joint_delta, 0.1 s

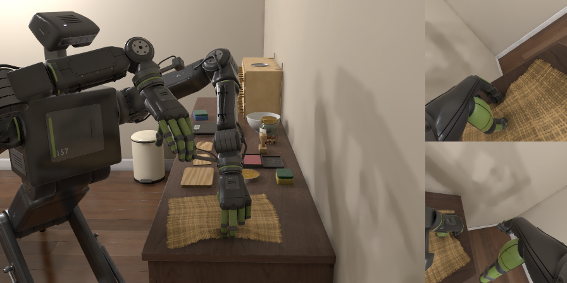R joints 117 9 -86 86 -100 92 -103, 491 48 1047, 0 0 -100, 100 0 0, 96, tips 15 -12 123, 21 106 124, 4 106 125, -13 107 122, -28 104 102. L joints -58 144 36 100 101 -18 17, 539 165 815, 1 -1 -100, -80 61 -2, 36, tips 15 -12 124, 24 -61 126, 7 -63 125, -10 -40 66, -21 -39 59. Torso joints 283. Camera 1220 -502 1358, -70 64 -31, 68 74 -1

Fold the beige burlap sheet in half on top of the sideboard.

R500500500499500500500500 L498501499500500500500495t500500500i500506500m500505500r500500500l500500500
